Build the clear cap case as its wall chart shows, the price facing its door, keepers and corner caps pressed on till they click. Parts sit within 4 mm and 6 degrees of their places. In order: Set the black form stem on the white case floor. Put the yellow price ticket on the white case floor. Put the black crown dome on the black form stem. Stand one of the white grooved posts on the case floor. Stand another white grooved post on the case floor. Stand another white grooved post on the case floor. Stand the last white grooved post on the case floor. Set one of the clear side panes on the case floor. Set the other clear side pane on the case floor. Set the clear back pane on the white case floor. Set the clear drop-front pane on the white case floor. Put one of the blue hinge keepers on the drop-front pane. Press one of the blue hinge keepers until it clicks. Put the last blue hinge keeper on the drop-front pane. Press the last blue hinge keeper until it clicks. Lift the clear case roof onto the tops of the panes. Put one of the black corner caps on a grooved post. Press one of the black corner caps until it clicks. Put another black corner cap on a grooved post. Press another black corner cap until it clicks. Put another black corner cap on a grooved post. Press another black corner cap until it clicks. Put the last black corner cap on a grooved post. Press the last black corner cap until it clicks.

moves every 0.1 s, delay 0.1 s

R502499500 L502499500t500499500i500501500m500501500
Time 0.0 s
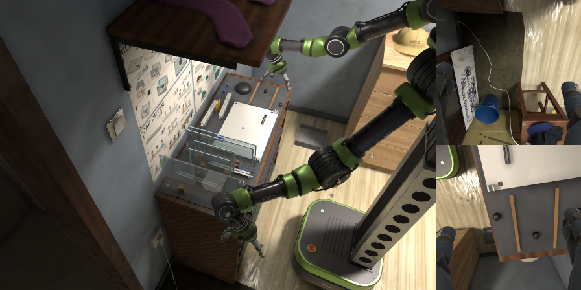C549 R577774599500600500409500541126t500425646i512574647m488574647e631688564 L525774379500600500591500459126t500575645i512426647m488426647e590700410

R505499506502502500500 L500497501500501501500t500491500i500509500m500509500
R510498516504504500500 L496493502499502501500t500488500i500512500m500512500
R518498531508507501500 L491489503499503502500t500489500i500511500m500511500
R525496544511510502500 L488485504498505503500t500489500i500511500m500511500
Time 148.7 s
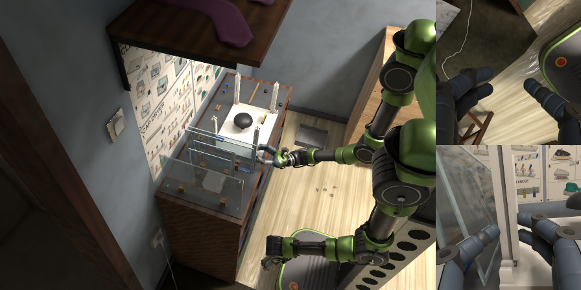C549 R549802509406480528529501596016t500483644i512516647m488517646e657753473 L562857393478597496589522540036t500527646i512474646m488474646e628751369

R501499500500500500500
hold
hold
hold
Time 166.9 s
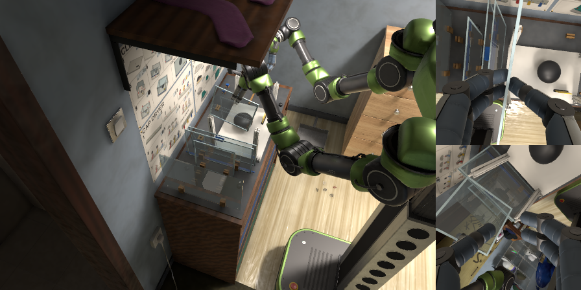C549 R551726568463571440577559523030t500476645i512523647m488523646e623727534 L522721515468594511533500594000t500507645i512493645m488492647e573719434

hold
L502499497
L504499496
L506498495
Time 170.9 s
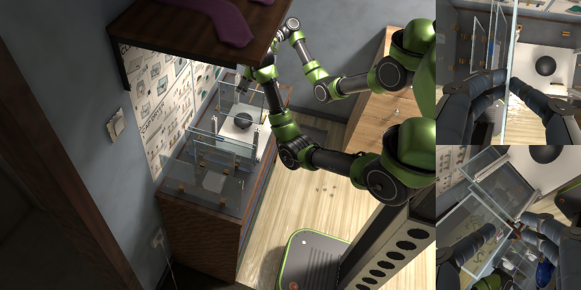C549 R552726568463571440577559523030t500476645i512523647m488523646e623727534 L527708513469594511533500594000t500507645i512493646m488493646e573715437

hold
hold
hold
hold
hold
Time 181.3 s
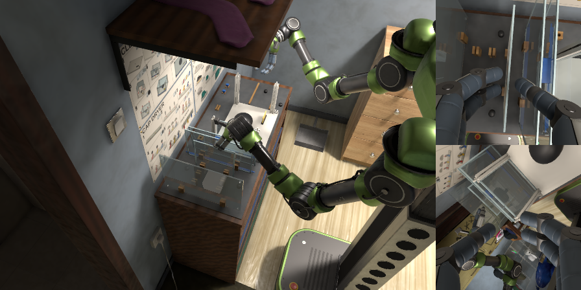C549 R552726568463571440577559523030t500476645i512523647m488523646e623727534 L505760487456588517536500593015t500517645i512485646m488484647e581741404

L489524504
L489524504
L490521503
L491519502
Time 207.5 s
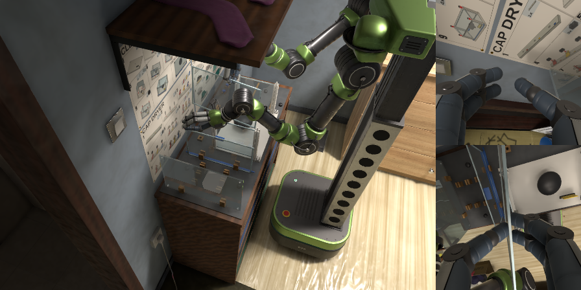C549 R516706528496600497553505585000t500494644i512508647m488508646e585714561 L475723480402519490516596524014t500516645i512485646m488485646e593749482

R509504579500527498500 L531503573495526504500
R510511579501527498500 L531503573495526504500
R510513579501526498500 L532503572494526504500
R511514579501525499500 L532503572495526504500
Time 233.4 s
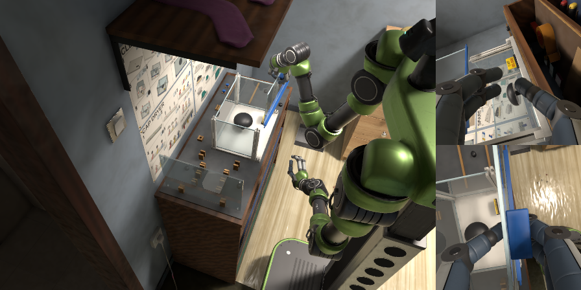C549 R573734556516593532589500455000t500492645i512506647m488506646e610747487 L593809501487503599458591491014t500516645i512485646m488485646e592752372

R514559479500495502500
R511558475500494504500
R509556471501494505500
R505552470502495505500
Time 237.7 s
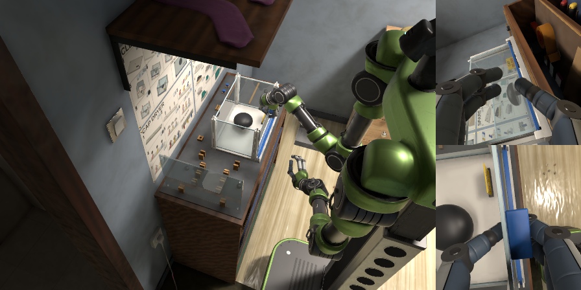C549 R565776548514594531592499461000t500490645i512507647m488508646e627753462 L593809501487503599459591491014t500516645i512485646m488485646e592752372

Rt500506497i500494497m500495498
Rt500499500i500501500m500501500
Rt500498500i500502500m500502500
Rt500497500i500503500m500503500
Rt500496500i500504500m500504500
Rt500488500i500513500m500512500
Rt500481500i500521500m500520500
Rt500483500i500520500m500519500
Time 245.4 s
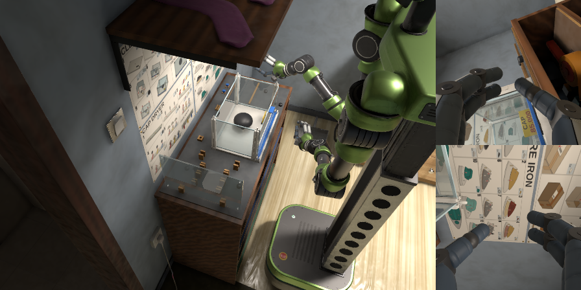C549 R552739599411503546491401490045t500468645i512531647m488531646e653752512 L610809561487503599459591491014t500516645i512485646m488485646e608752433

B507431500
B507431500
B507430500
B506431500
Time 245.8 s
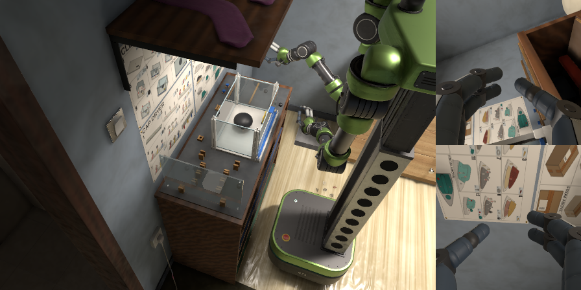C549 R560739628411503546491401490045t500468645i512531647m488531646e661752540 L617809590487503599458591491014t500516645i512485646m488485646e616752461

B506431500
B506432500
B507432500
B507434500
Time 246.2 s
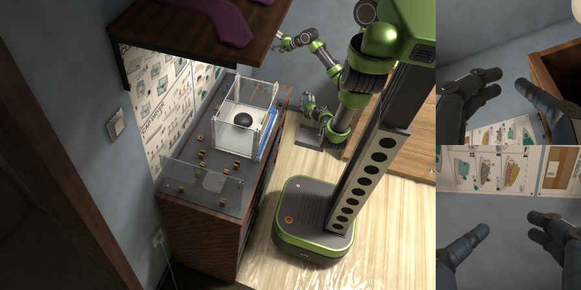C549 R569739660411503546491401490045t500468645i512531647m488531646e670752576 L626809622487503599458591491014t500516645i512485646m488485646e626752497

B506436499
B505439499
B505442500
B506445500
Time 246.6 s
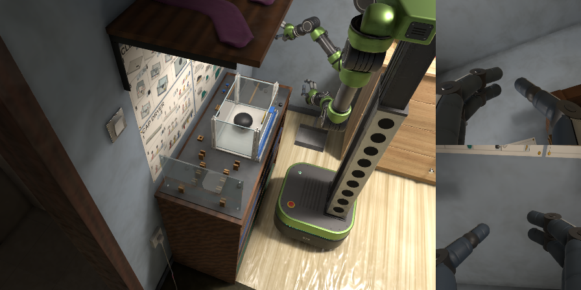C549 R575739684411504546491401490045t500468645i512531647m488531646e676752595 L633809645487504599459591491014t500516645i512485646m488485646e631752516

B507447502
B509450504
B507456501
B505459501
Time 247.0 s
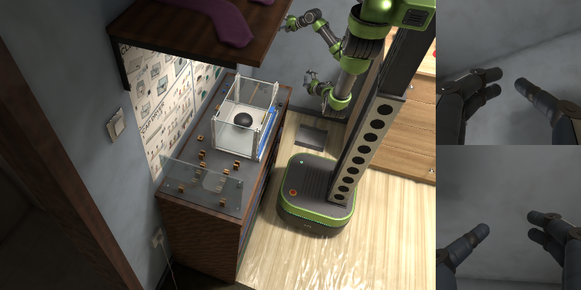C549 R581738704411503546491401489045t500468645i512531647m488531646e682752617 L639809666487503599458591492014t500516645i512485646m488485646e637752538

B506461504
B504467502
B501475497
B499481496
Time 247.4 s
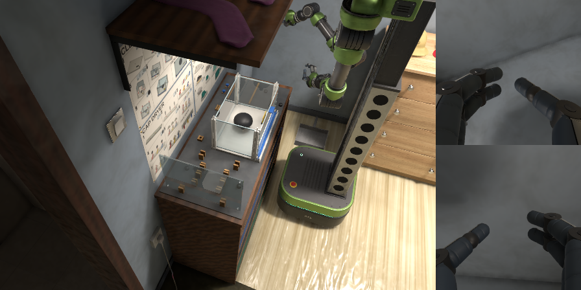C549 R582739719411504545490401489045t500468645i512531647m488531646e686751631 L640809681486503599459591492014t500516645i512485646m488485646e642751555

B498487497
B499492499
hold
hold
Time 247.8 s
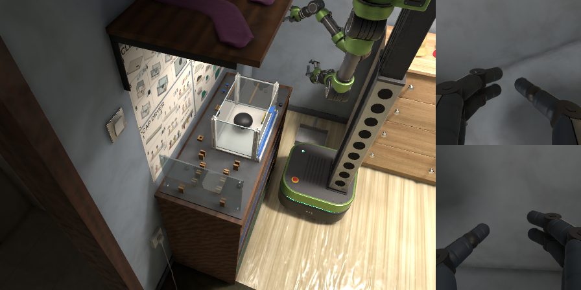C549 R588739728411503546491401490045t500468645i512531647m488531646e688752639 L646809689487504599458590491014t500516645i512485646m488485646e643752560

hold
hold
hold
hold
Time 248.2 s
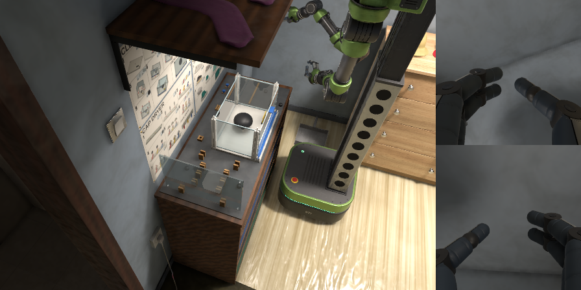C549 R587739727411503546491401490045t500468645i512531647m488531646e688752639 L645809689487503599458591492014t500516645i512485646m488485646e643752560

hold
hold
hold
hold
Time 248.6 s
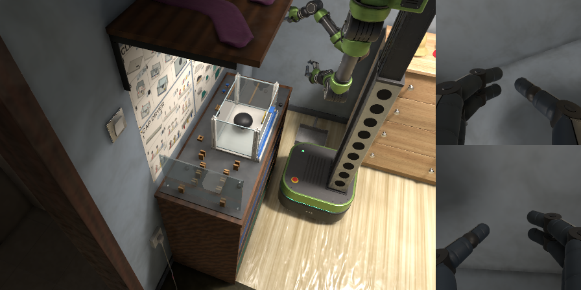C549 R587739727411503546491401490045t500468645i512531647m488531646e688752639 L645809689487503599459591491014t500516645i512485646m488485646e643752560

hold
R501500499 L501501499
R500505499e500506500 L500506499e500506500
R500514498e500515500 L500514499e500515500
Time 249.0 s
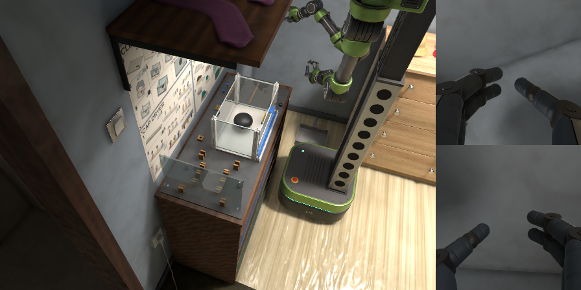C549 R587739727411503546491401490045t500468645i512531647m488531646e688752639 L645809689487503599458591491014t500516645i512485646m488485646e643752560

R500523498e500523499 L500523499e500523500
R501530499e501526498 L500530499e500526502
R501530499e501526498 L501531499e501526502
R501528499e501526499 L501528499e500526502
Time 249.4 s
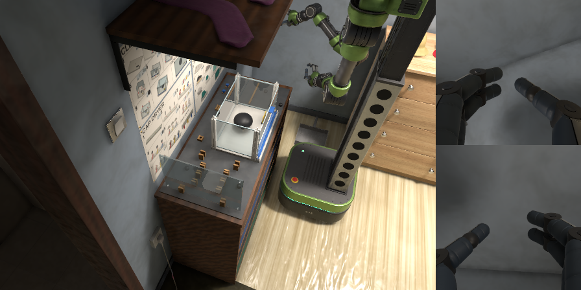C549 R587747727411504546491401490045t500468645i512531647m488531646e688760639 L645817689487503599458591491014t500516645i512485646m488485646e643760561

R501525499e500526500 L501526499e500526500
R500521498e499527502 L500521499e499527497
Re498520502 L500513499e499520496
hold
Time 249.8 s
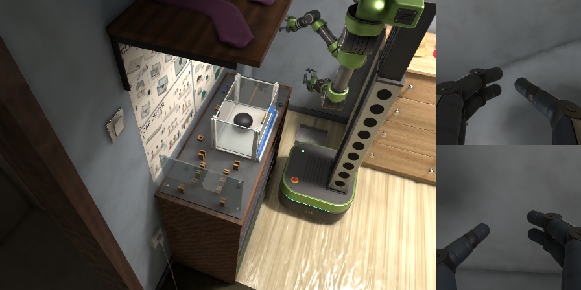C549 R587755727411503546491401490045t500468645i512531647m488531646e688767639 L645825689487503599458591492014t500516645i512485646m488485646e643766561

hold
R501500499
hold
hold
hold
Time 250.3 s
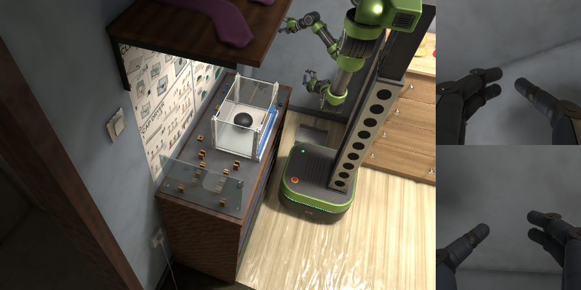C549 R587756727411503546491401490045t500468645i512531647m488531646e688769639 L645827689487503599458591491014t500516645i512485646m488485646e643769560

L488495498496498502500t500504500i500496500m500496500
L473491496492495504500
L453484493485492505500m500497500
L440480491480490506500
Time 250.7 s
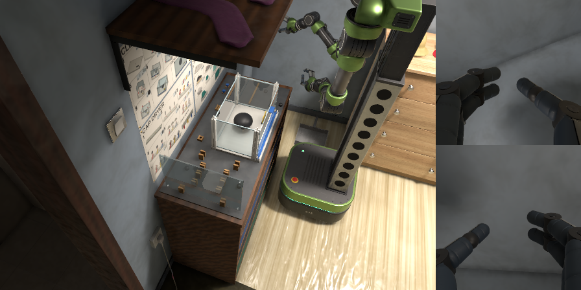C549 R587757727411503546491401490045t500468645i512531647m488531646e688769639 L639825689484509598456589485020t500519645i512482646m488482646e642769559

L431475488474490504500
L427473487471491503500
L425472485470493501500
L424472483470494501500
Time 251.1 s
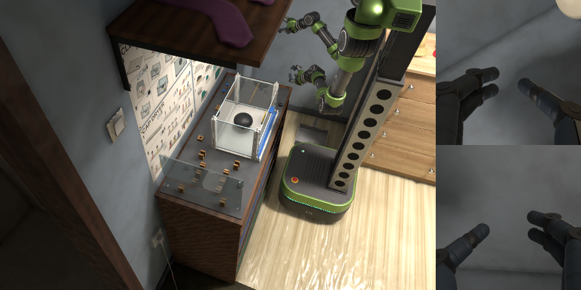C549 R587757727411503546491401490045t500468645i512531647m488531646e688769639 L616818684473535589456578456022t500520645i512481646m488481646e640770557

L424473480470495500500
L424475477471495499500
L424477474473496498500
L424480471474497497500
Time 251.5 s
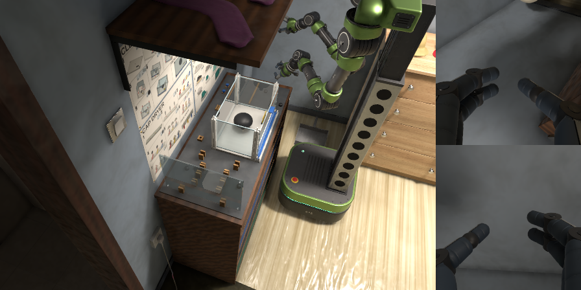C549 R587757727411503546491401490045t500468645i512531647m488531646e688769639 L591810677469563571459559430022t500520645i512481646m488481646e636768565

L425483467475497497500
L425485465476498496500
L425488463476498496500
L426489462476498495500
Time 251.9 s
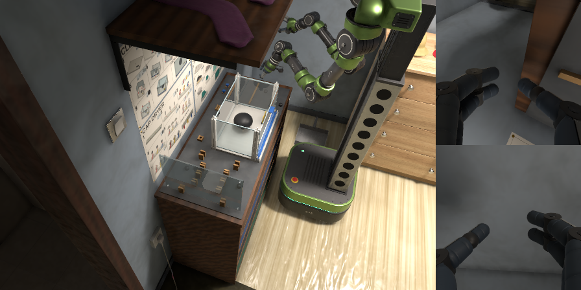C549 R587757727411503546491401490045t500468645i512531647m488531646e688769639 L566805666472582550463539416022t500520645i512481646m488481646e627765575

L427490460476498495500
L428490459477498495500
L429491457479499495500
L431491455481500496500
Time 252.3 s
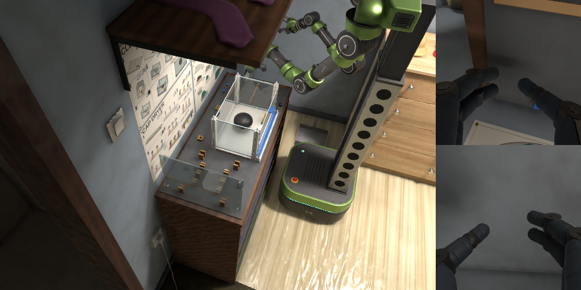C549 R587757727411503546491401490045t500468645i512531647m488531646e688769639 L538802651478595523466515407022t500520645i512481646m488481646e609756586

L434492454484500495500
L439492455488501495500
L451494461492501496500
L464495469495501497500
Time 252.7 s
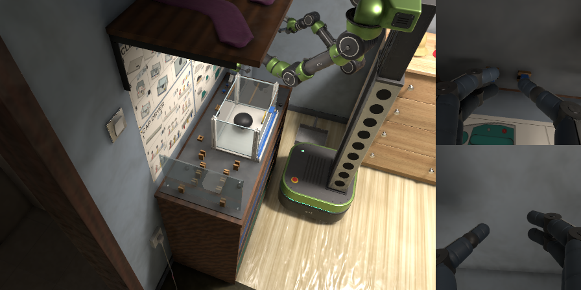C549 R587757727411503546491401490045t500468645i512531647m488531646e688769639 L517800635484598508466502406022t500520645i512481646m488481646e595748588

L480497481
hold
hold
hold
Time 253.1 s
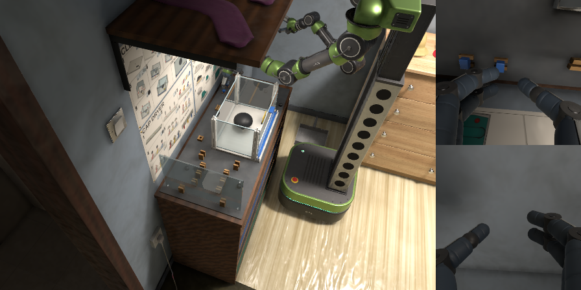C549 R587757727411503546491401490045t500468645i512531647m488531646e688769639 L512799631486599506465501406022t500520645i512481646m488481646e592746587

hold
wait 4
L500510505
L500519509499500500500
L500526511
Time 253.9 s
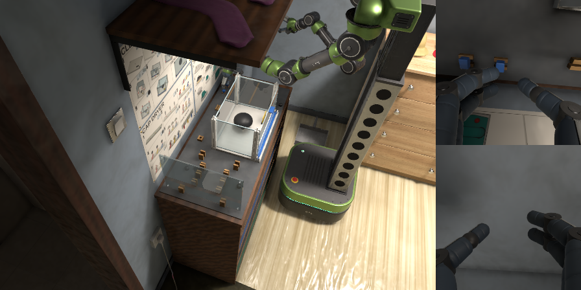C549 R587757727411503546491401490045t500468645i512531647m488531646e688769639 L512800631486599506465501406022t500520645i512481646m488481646e592746588

L499526509
L498525505
L498521503
L499514501
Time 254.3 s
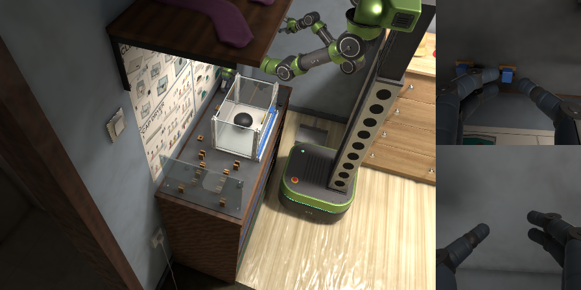C549 R587757727411503546491401490045t500468645i512531647m488531646e688769639 L511809635486599505465499406022t500520645i512481646m488481646e590742591

hold
hold
hold
Lt500497500i500503500m500504500
Lt500496500m500505500
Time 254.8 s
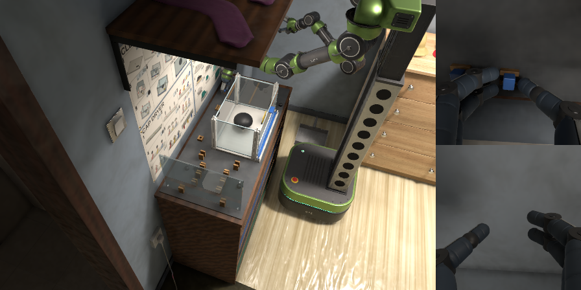C549 R587757727411503546491401490045t500468645i512531647m488531646e688769639 L511813635486599505465500406022t500520645i512481646m488481646e588740592

Li500504500
Lt500496500i500504500m500504500
hold
Li500501500
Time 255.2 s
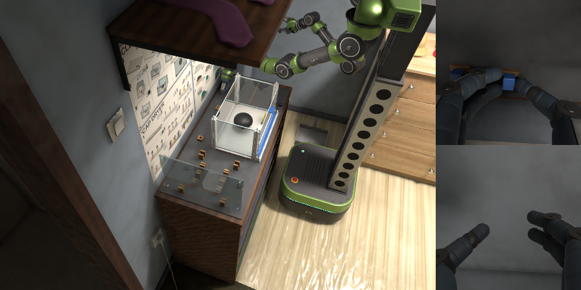C549 R587757727411503546491401490045t500468645i512531647m488531646e688769639 L511813635486599505465500406013t500516645i512485646m488486647e588740592

Lt500496498i500502499m500504498
Lt500495498i500504499m500505498
Lt500494498i500505498m500506498
Li500506498
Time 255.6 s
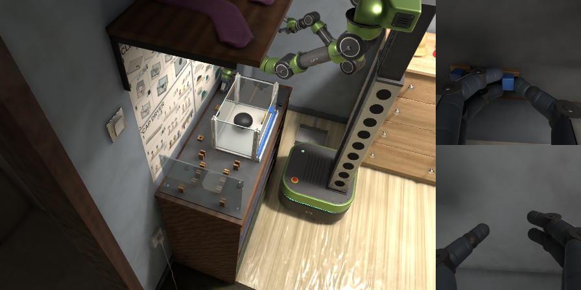C549 R587757727411503546491401490045t500468645i512531647m488531646e688769639 L511813635486599505465500406010t500514644i512485646m488487646e588740592

Lt500494498i500506498m500506498
Lt500493498i500507498m500507498
Lt500492497m500508497
L501494498i500508498
L501484498t500491496i500508497m500509496
